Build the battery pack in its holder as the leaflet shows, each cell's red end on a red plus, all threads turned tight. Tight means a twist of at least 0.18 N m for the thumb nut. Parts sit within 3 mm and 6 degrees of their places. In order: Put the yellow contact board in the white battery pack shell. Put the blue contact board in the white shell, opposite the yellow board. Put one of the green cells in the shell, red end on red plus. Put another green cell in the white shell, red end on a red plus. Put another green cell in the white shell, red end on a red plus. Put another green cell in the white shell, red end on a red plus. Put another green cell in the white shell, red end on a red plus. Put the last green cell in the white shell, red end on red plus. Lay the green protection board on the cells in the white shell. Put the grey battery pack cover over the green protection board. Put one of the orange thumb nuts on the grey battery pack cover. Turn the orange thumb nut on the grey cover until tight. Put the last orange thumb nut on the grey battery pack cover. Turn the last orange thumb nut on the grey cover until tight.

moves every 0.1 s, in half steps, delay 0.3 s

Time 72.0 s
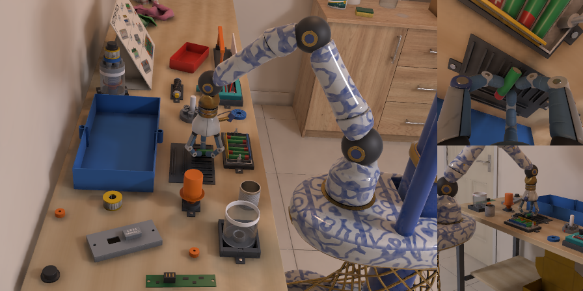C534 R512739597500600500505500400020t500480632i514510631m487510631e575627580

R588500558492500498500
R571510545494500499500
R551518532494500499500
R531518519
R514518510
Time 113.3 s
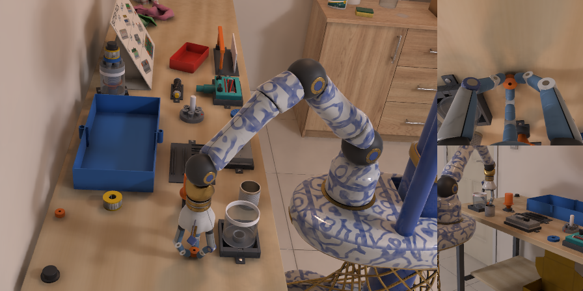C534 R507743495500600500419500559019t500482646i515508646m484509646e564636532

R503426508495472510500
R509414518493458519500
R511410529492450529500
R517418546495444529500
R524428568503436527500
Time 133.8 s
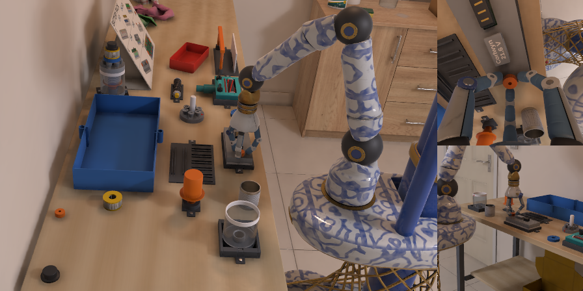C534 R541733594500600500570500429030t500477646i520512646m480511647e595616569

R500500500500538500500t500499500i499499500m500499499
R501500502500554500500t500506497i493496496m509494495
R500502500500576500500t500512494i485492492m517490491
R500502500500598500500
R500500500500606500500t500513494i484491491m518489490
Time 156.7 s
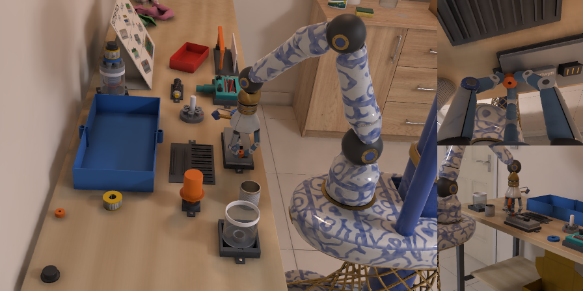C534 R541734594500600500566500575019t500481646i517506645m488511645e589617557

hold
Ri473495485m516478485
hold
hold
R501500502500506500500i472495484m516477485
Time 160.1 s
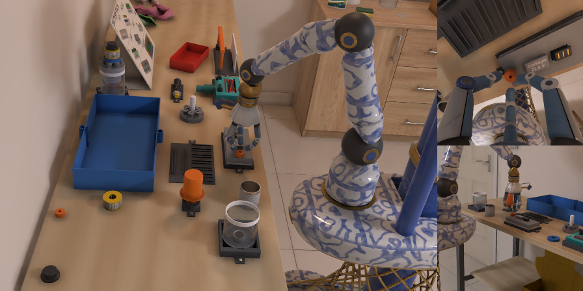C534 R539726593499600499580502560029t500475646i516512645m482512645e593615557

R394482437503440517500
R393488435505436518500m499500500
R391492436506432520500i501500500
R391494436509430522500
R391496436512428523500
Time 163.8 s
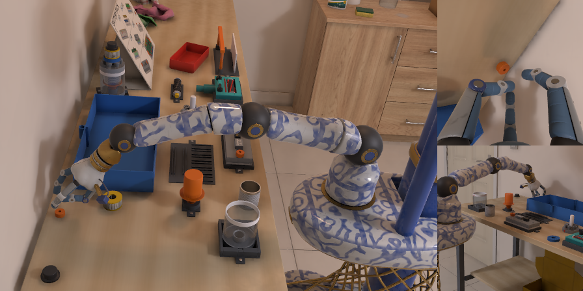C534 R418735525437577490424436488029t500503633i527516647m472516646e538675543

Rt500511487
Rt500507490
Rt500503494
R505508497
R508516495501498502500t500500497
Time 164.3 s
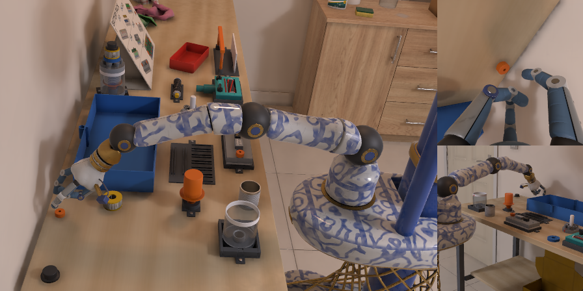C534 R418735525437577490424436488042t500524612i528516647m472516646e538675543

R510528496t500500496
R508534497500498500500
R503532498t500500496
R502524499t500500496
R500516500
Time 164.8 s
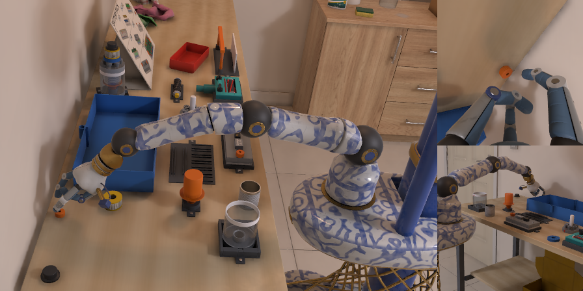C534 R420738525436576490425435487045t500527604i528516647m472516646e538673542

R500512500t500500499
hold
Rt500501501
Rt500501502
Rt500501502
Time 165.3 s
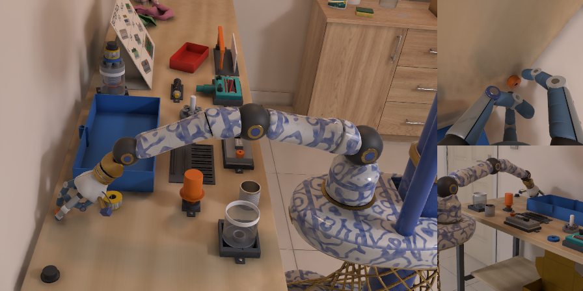C534 R420745524437577490425436487045t500527599i528516647m472516646e538675542

Rt500501503i493496501m507496501
Rt500500502i494497502m505497502
Rt500500501m506497502
Ri492496500m507496500
Ri491495499m509495499
Ri492495498m508495498
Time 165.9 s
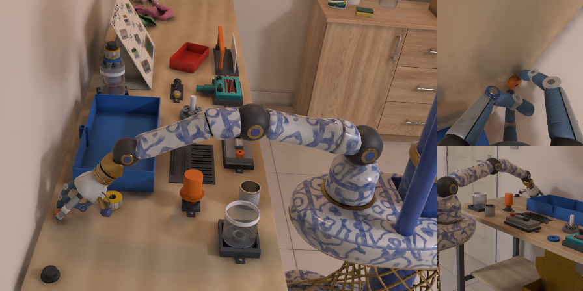C534 R420745524436577490425436487039t500528603i523513648m476514648e538675542

Ri491495497m509494497
Ri488494496m511495497
Ri487495495
Ri485497494
Ri484499494
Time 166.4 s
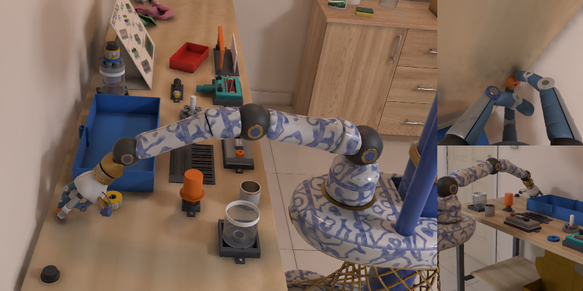C534 R420745524436576490425436487030t500528602i518509648m481509648e538675542

Ri483500494
hold
hold
R504500500
R512496497
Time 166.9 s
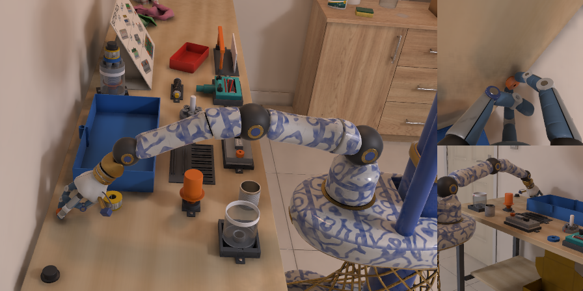C534 R420744524436576490425435487029t500528603i516509648m480508649e538675542

R528490492499502498500
R544486484
R564484478
R580488473
R585490470
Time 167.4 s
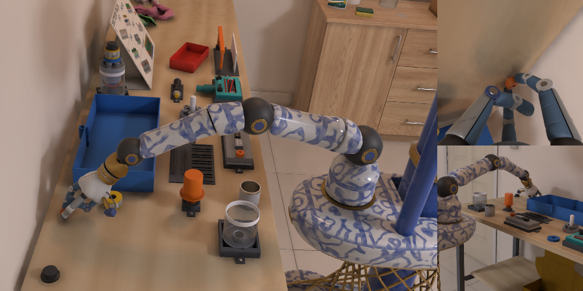C534 R424743523437577490424436488030t500529602i514509647m478507650e539670541

R587494469
R587498469
R586500472502500499500
R585502470
R585502470
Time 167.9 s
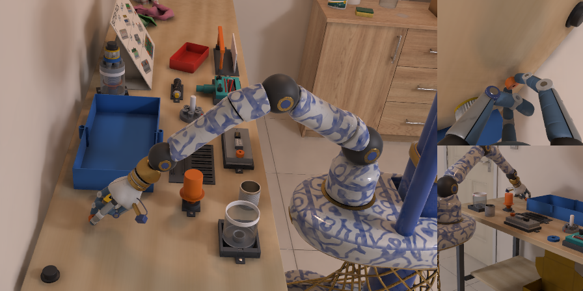C534 R446741515436576489425435488029t500529602i514509647m478507650e551650535

R579504471
R572506476
R557510481
R538512485
R521510492
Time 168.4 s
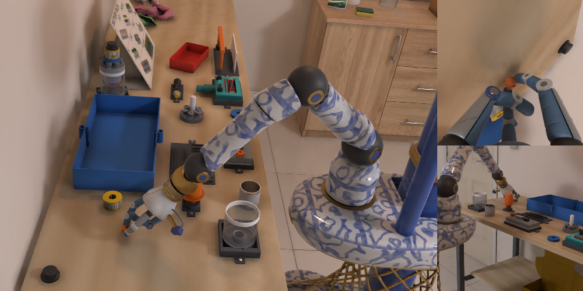C534 R468742508436576489425435488029t500528603i514509647m478507650e565638526

R510508496
hold
R500502500
hold
hold
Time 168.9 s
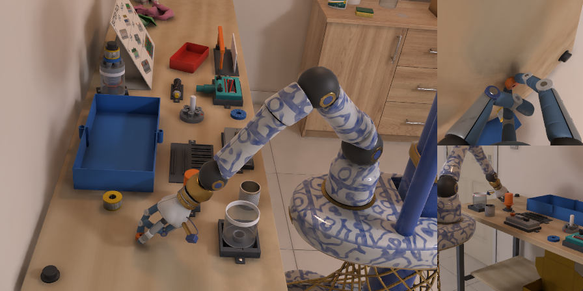C534 R475744505436576490424436488029t500528603i514510647m478507650e570636522

R500502500
R500504500
R500508500
R500500500
hold
hold
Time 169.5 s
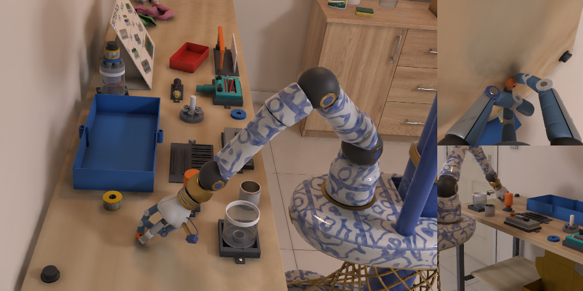C534 R475744505436576490424436488030t500529602i514510647m478507650e570637522

hold
hold
hold
Ri507504500m496502500
Ri506503499m493504500
Ri506503499m492505500
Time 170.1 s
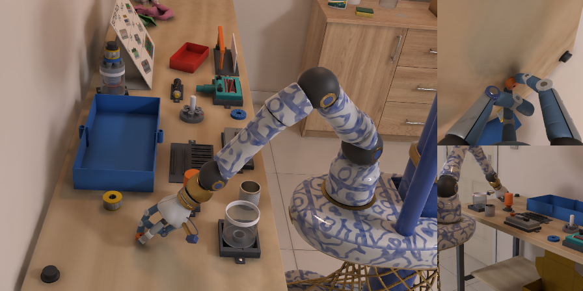C534 R475744505437577490424436488030t500529602i514510648m478508650e570637522

Ri507504499
Ri507503500m500503498
Rm502502498
Rm503502498
hold
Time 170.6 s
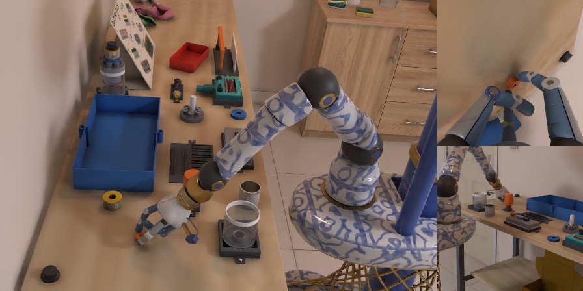C534 R475744505437577490424436488041t500528602i521514646m471512650e570637522

Rm501501499
Rm500501499
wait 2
R500492500
R500484500
R500478500
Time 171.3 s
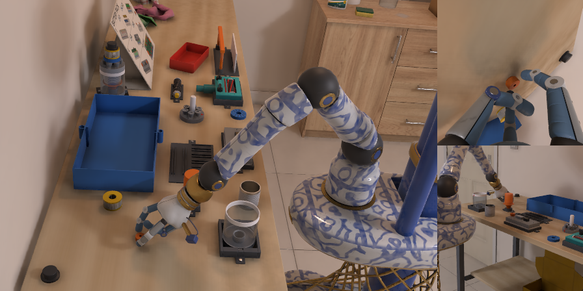C534 R475744505437577490424436488043t500528602i526515647m474515647e570637522

R500474500503496498500
R497474499512486490500
R496476500523474483500
R494482502527466478500
R493488500527462476500
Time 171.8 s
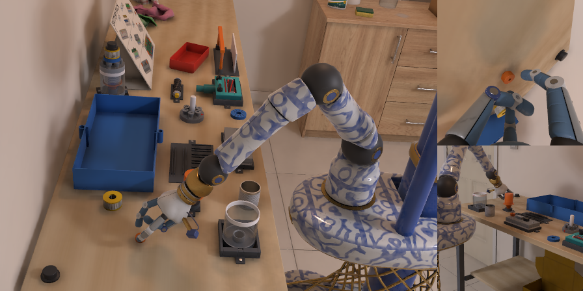C534 R475739505438578490424437485043t500528603i526515647m474515647e572635523

R493490500526460474500
R493494500524460475500
R493494500520458476500
R494496499517458475500
R496498500516458473500
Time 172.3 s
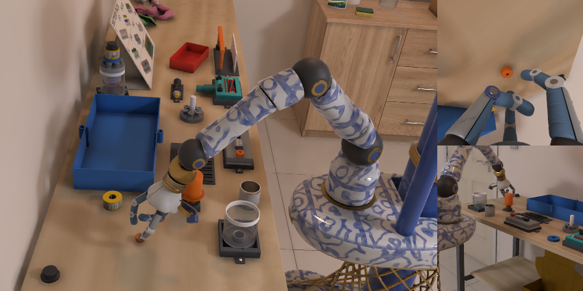C534 R474736505459591493424462447043t500529602i526515647m474515647e566635530

R494498502515458474500
R493498500513458475500
R494500499509460477500
R496502500506466480500
R497500502504474483500
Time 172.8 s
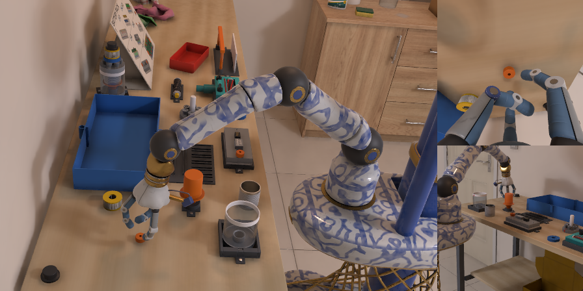C534 R473735505483599497445488417043t500529602i526515647m474515647e556644535

R498500501502484489500
R499500498503490493500
hold
hold
hold
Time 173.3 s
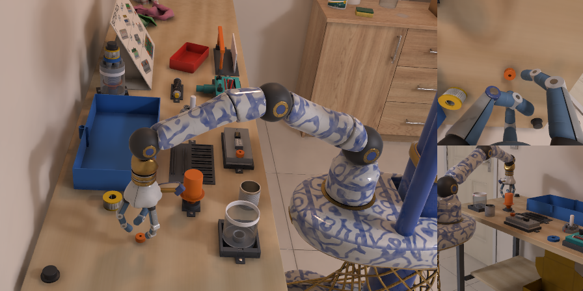C534 R473735505499600500466499406043t500528603i526515647m474515647e548656535

Rt500490520i497498500m503498500
Rt500489521
Rt500487520
Rt500488512i499499500
Rt500489509
Rt500488508
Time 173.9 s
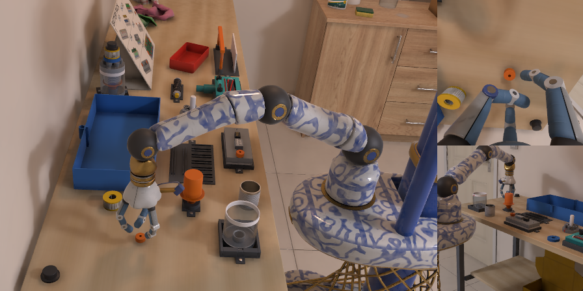C534 R473735505500600500468500405036t500522618i524514647m476514647e547657534

Rt500489506
Rt500492502
Rt500492502
Rt500492502
Rt500492502
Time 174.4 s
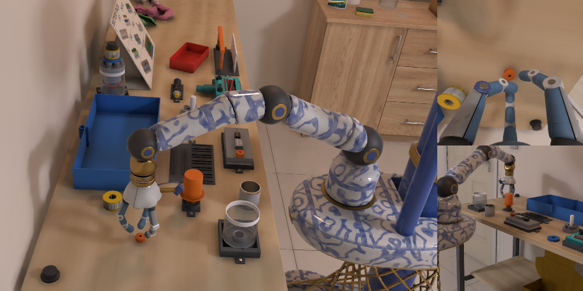C534 R473735505500600500467500405022t500504633i523513647m477513647e547657534

Rt500492501
Rt500489503
Rt500485508
R498502501t500486509
R498506501
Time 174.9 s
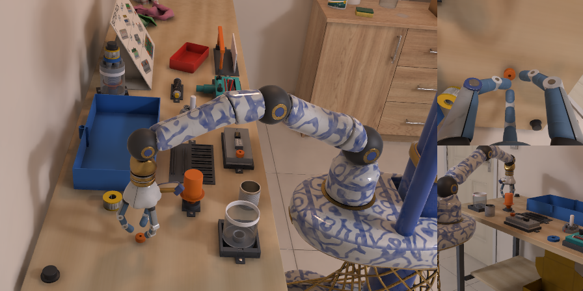C534 R473735505500600500467500405025t500492636i523513647m477513647e547657534

R498508501t500494504
R498510501t500497502
R498514501
R498518501
R500518500
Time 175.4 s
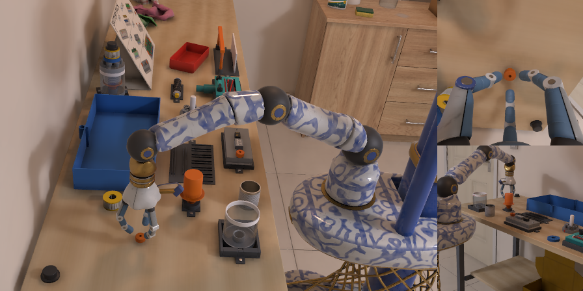C534 R472736505500600500467500405036t500475646i523513647m477513647e547658534

R500518500
R500516500
R500514500
R500510500
R500506500
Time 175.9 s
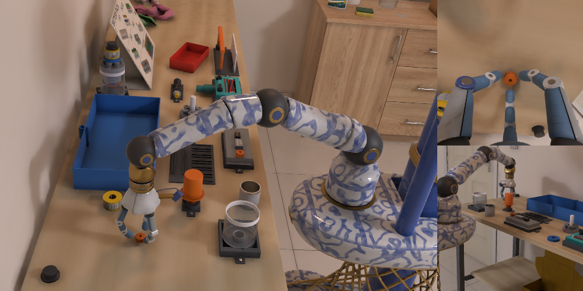C534 R472741505500600500468500405037t500473647i523513647m477513647e546659534

hold
hold
hold
Rt500506500i495497500m505497500
Rt500511500i490494500m510495500
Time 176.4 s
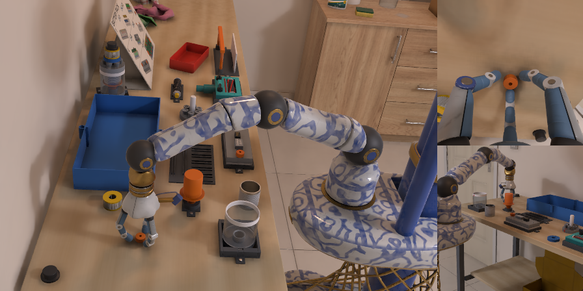C534 R472743505500600500468500405037t500473647i523513647m477513647e545660534

Rt500505498i495497498m506497498
Rt500502500i499499500m501499500
Rt500504499i496498499m504498499
Rt500511497i488493495m512493495
Rt500517492i480488489m520489489
Rt500517491i478487487m522487487
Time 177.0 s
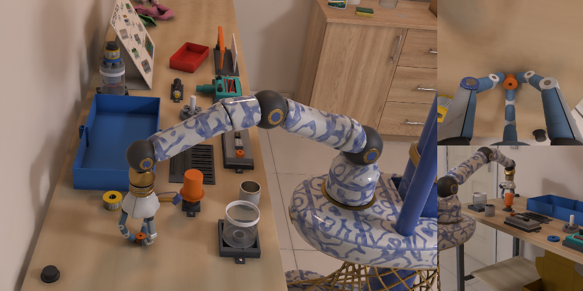C534 R472743505500600500468500405024t500480646i518510646m482510646e545660534

hold
hold
R500484500
R500464500500498500500i479488487m520488487
R502438503498496504500
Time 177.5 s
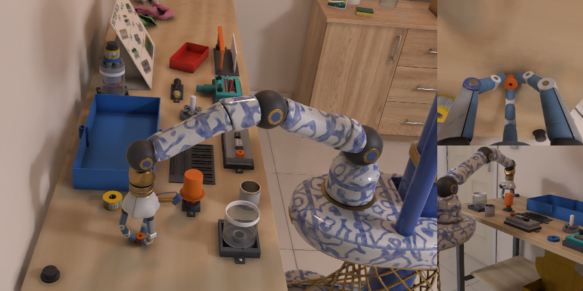C534 R472743505500600500468500405019t500483646i516509646m485509646e545660534

R505418508496494509500
R514398522494490520500
R521390537492488529500
R533400560492486536500
R543420579493486542500
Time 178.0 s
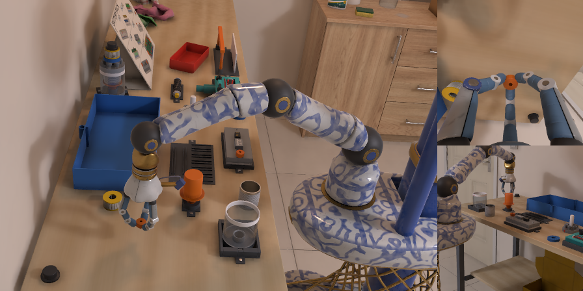C534 R472729506495600498471497404019t500483646i516509646m485509646e549653536

R554448596498486542500
R558472607503486538500
R558490610510486527500
R559498612516486511500
R556502611521486492500
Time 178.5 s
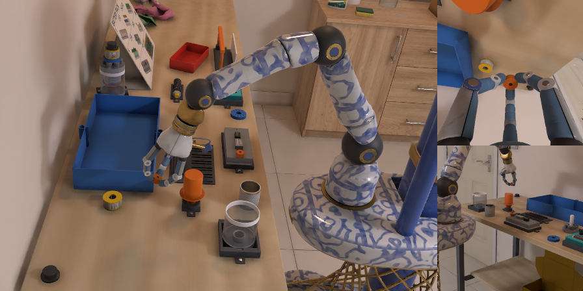C534 R482708526461591490488484402019t500483646i516509646m485509646e576623551

R554502608521486477500
R553502611519484469500
R553502611517482468500
R554502612514482470500
R554500612511482472500
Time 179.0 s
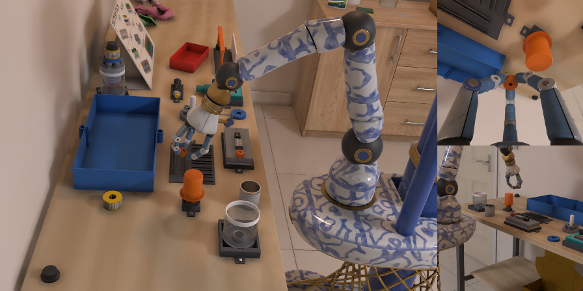C534 R498707555462592498502499400019t500483646i516509646m485509646e595615559

R555500614507482474500
R553502613505482478500
R553502613504482481500
R555502614504482483500
R555502614501484487500
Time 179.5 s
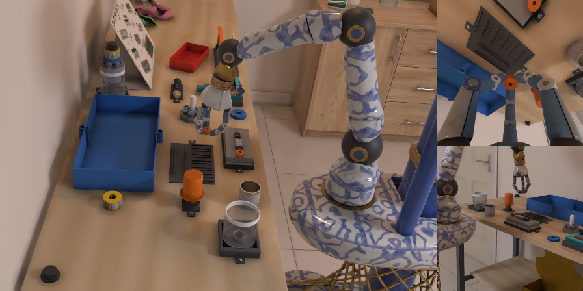C534 R514707585485599502519505402019t500483646i516509646m485509646e596615564

R554506612501484490500
R553518611500484493500
R552532605498486494500
R543550587498488494500
R531562561500490496500
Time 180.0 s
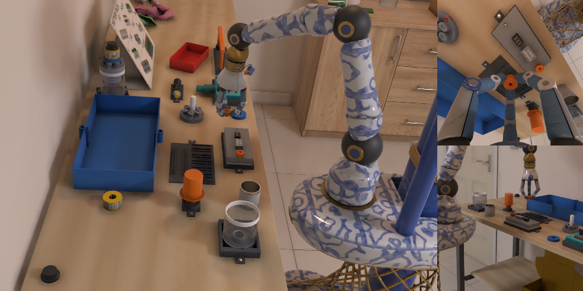C534 R529709615496600501535503406019t500483646i516509646m485509646e595616572

R519560533501494497500
R510550515502496499500
R502534506
R500522500500498500500
R499510498
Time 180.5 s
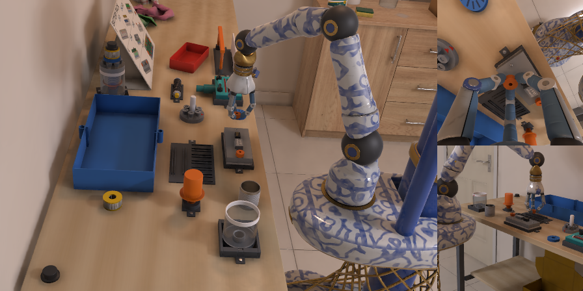C534 R538722631500600499544499410019t500483646i516509646m485509646e591620583

R499504498
R500502500
hold
hold
hold
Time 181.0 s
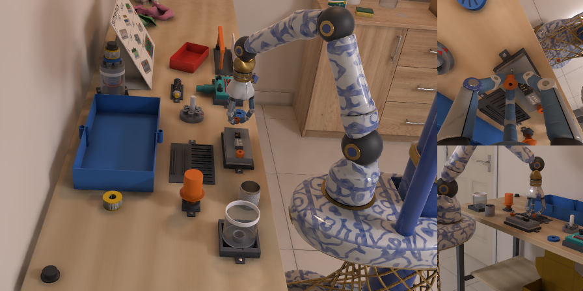C534 R538727632500600499545499411019t500483646i516509646m485509646e589622585

R502500499
R506504501502502499500
R508506505
R507506503
R504508502501500502500
R502510499i478488486m520487488
R500512500
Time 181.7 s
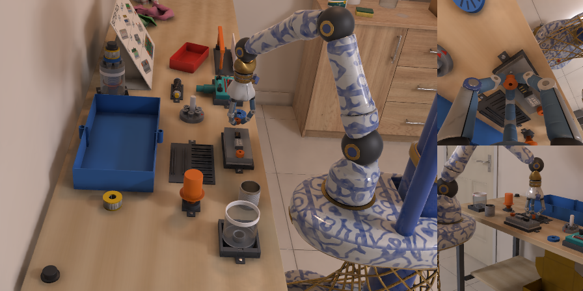C534 R539728632501600500544500410019t500483646i516509646m485509646e589622585

R500512500e490504499
R500510500
R500510500
R500510500
R500510500
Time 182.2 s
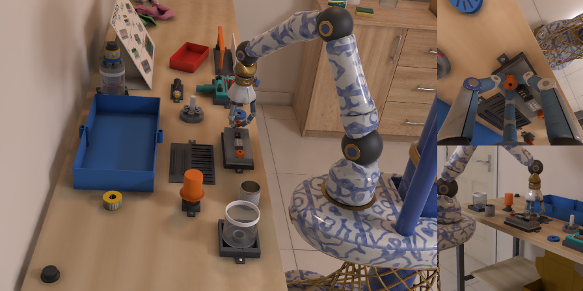C534 R540731632500600500544500410019t500483646i515509646m484509646e588622585

R500510500
R500508500
R500498500
Ri480487487m521489487
R500500500
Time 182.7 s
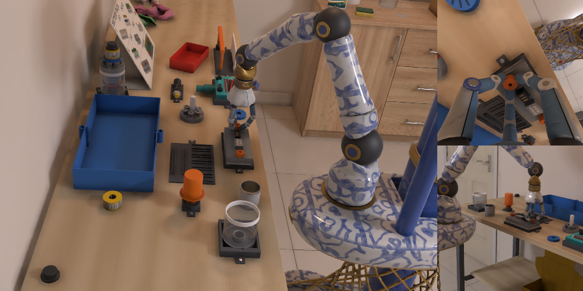C534 R540733632500600500544500410019t500483646i515509646m484508646e587623586

hold
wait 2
R500500500500514500500
R501500502500532500500
R501500502500550500500
R501500502499566498500
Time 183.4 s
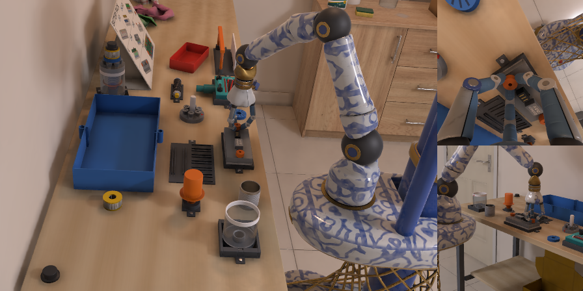C534 R540733632500600500543500410019t500483646i515509646m484509646e587623586

R501500502499584498500
R501500502500600500500
R501500502498606501500
R503500501498606501500
R503500501500606500500
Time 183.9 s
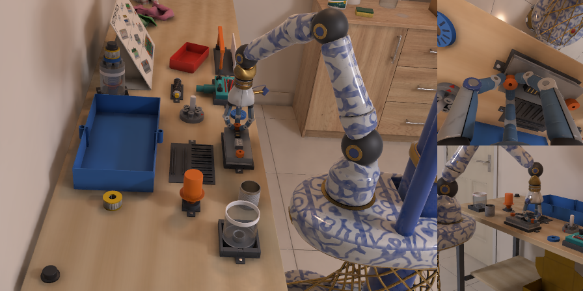C534 R540733632500600500485500401019t500483646i515509646m485509646e585623584

R503500501499608498500
R503502501497608499500
R503502501498608501500
R503500501500606500500
R502500499499606498500t500515493i478489488m519486488e476506477
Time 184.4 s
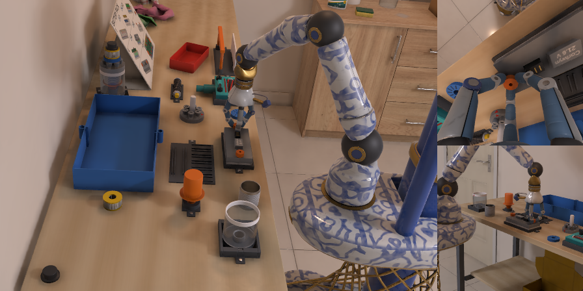C534 R540733632500600500409500459019t500484646i516509646m485510646e581623580

R502502499497606499500
R502502499500608500500
R502502499500606500500i477489487
R502502499500606500500
R502502499498608501500
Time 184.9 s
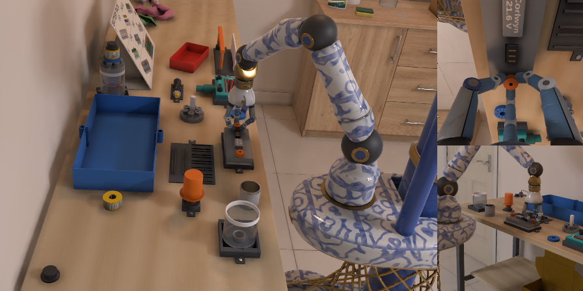C534 R540733632500600500415500553019t500483646i516509646m485510646e576625575

R502502499498608501500
R502502499497606499500
R502502499499606498500e470518474
R502502499500608500500
R500502500500608500500
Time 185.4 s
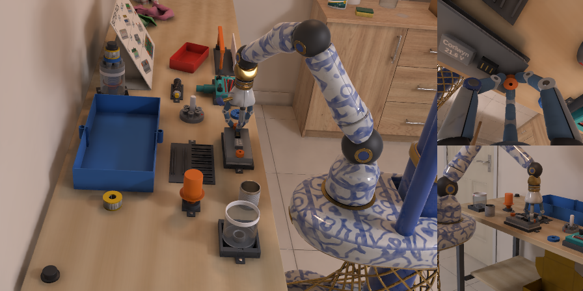C534 R540733632500600500498500600019t500483646i516509646m485509646e572627570

R500502500498606501500
R500502500498606501500
R500504500498608501500e465530475
R500504500499608498500
R500502500499606498500
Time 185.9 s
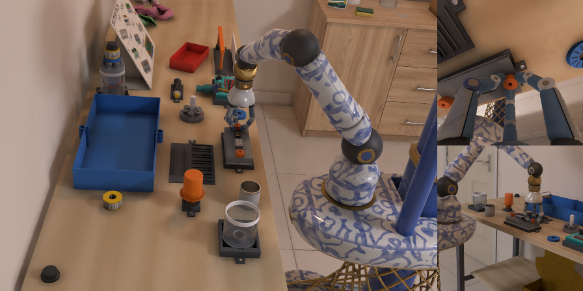C534 R540733632499600500582500557019t500483646i516509646m485509646e564631564

R500504500500602500500
R500504500500588500500
R500504500498566501500
R501504502498536501500
hold
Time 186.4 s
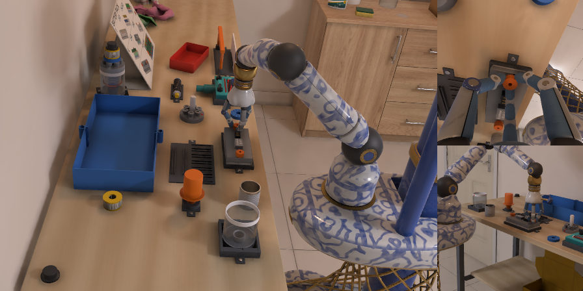C534 R540733632500600501594500465019t500483646i515509646m485509646e556639558

hold
R500500500500500500500
hold
hold
hold
Rt500514493i481491489m517489490
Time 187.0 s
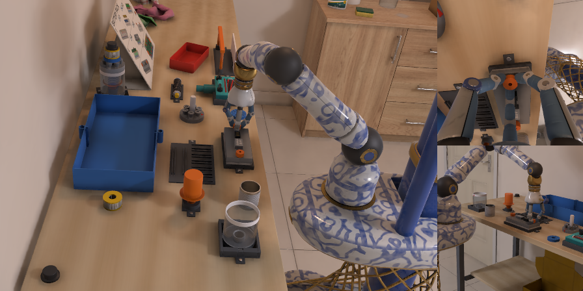C534 R540733632499600501583501444019t500483646i515509646m484509646e554641557

Rt500506497i492496496m507495496
Rt500499500i501500500m500500501
Rt500499500m499500500
Rt500498500i501501500m499501500
Rt500498500i501501500m498501500
Rt500497500i502502500m498501500
Ri503502500
Rt500498500i502501500
Rm499501500
R500500500500498500500
R500498500499486498500
R503496501499468498500
